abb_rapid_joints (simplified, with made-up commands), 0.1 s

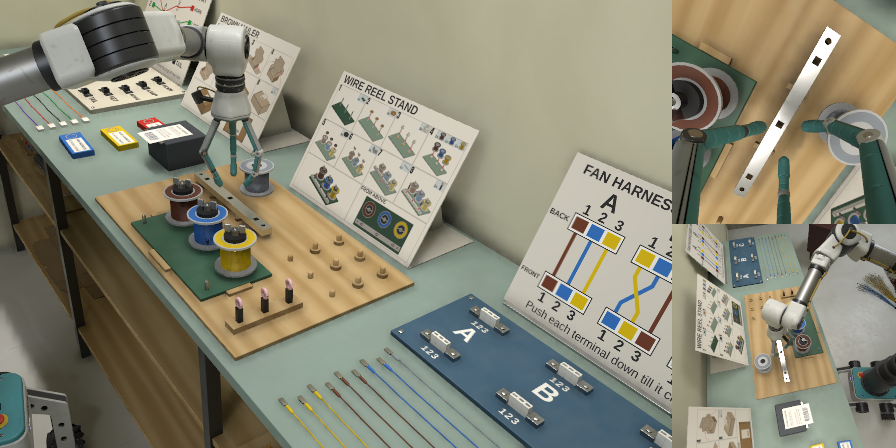R joints 118 16 -116 88 113 -73 51, 654 -21 81, 0 0 -100, 98 21 0, 51, tips 0 -32 200, 28 16 200, -28 16 200. Torso joints 271. Base. Camera 295 -1312 747, 37 78 -50, 91 -40 5
MoveAbsJ [118.0,16.2,-115.9,87.6,112.5,-72.7,50.8], v10, fine, tool0;
g_MoveTo 51.5;
Set_thumb [0.0,-32.2,199.7];
Set_index [28.4,15.9,199.7];
Set_middle [-27.6,15.7,200.0];
Set_torso [271.3];
Set_base [0.0,0.0,0.0];

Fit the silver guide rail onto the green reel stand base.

MoveAbsJ [117.1,15.9,-116.4,87.7,111.8,-72.1,51.1], v40, fine, tool0;
Set_thumb [0.0,-32.0,199.7];
Set_index [28.4,16.0,199.6];
Set_middle [-27.2,16.0,199.5];
Set_base [0.0,-0.1,0.0];
